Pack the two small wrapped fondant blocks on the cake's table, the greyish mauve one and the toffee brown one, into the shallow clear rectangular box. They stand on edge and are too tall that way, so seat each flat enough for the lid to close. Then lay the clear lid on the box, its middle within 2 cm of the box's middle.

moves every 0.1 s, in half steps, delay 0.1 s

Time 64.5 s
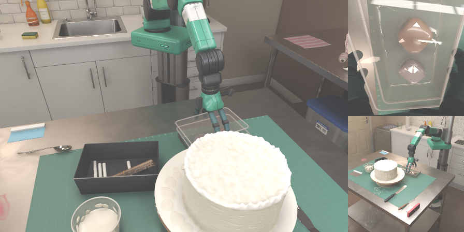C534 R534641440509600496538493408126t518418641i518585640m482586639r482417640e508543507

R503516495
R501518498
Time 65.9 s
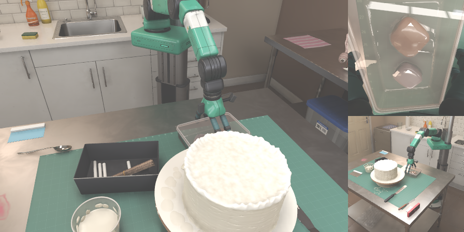C534 R535645438509600496538493408126t518414639i518588637m482589636r482413638e508549505

Rt500497498i500501499m500501500r500498499
R500498500t500496498i500501499r500498499
R498486504m500501500r500498499
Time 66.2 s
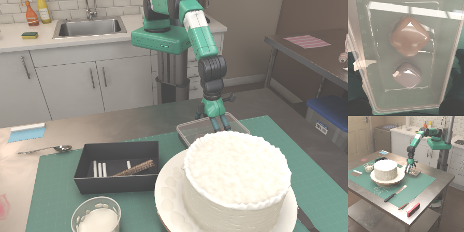C534 R535645438509600496538493408126t518414638i518589637m482589636r482413637e508549505

R496472509i500501499r500498499
R492460521i500501500
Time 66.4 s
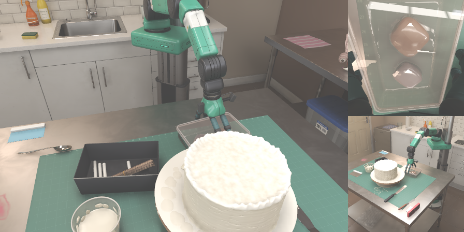C534 R535644439509600496538493408126t518410636i518589636m482591636r482411637e508548506

R486452533
R481440548
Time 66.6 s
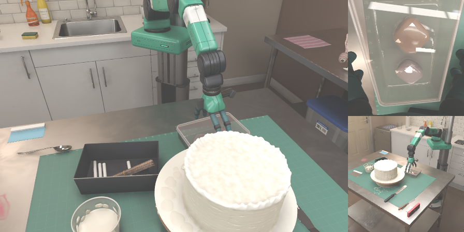C534 R534641440509600496538493408126t518410636i518590636m482590636r482410636e508543507

R475432559
R475432561
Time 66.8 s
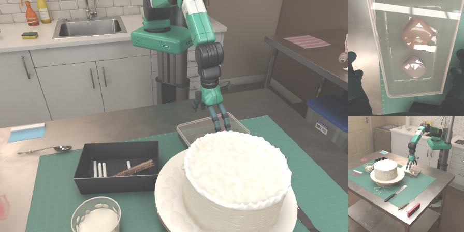C534 R532635445509600496538493408126t518410636i518590636m482590636r482410636e507534510

R478442554
R484458537
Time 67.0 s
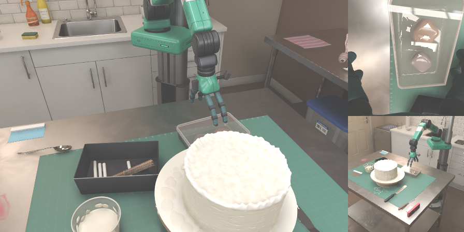C534 R529628451509600495538492408126t518410636i518590636m482590636r482410636e505524514

R491474522
R495488511
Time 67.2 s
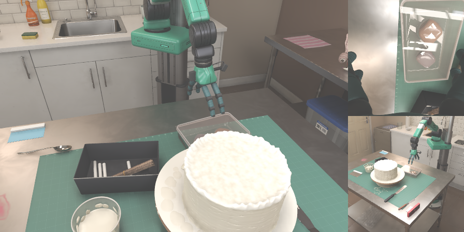C534 R528624455509600495538492408126t518410636i518590636m482590636r482410636e503518518

hold
R499500502
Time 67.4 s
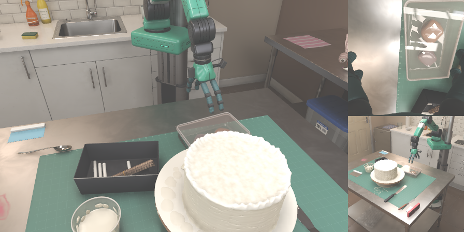C534 R527621457509600496538493408126t518410636i518590636m482590636r482410636e503516519

hold
hold
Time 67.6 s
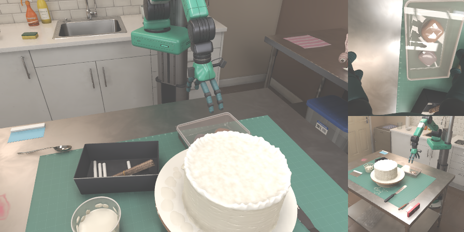C534 R527621457509600496538493408126t518410636i518590636m482590636r482410636e503516519

hold
hold
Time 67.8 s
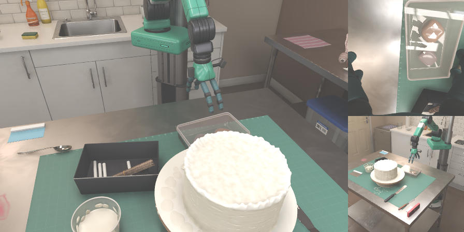C534 R527621457509600496538493408126t518410636i518590636m482590636r482410636e503516519

hold
hold
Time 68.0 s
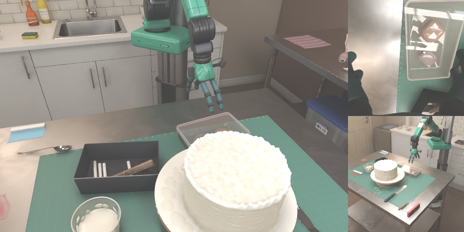C534 R527621457509600496538493408126t518410636i518590636m482590636r482410636e503516519

hold
hold
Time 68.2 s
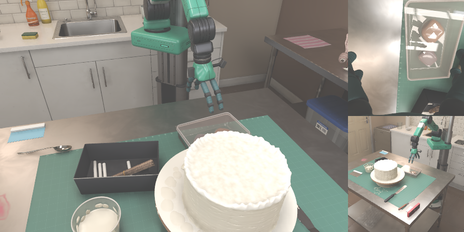C534 R527621457509600496538493408126t518410636i518590636m482590636r482410636e503516519

done
